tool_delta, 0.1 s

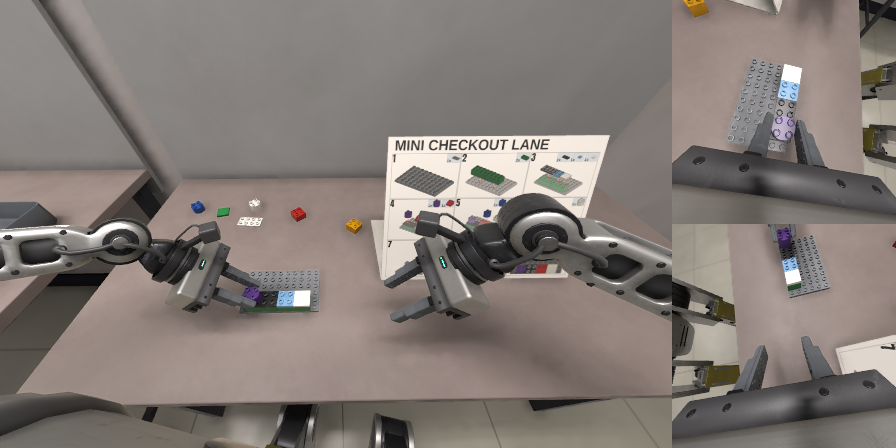R 98 352 173, -59 81 -1, -2 0 100, 48. L -164 404 208, 64 77 1, 2 0 -100, 30. Base. Camera 458, 0 72 70, 100 0 0

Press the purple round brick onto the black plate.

R500501500500500500500 L492502508499498500470 B500500500
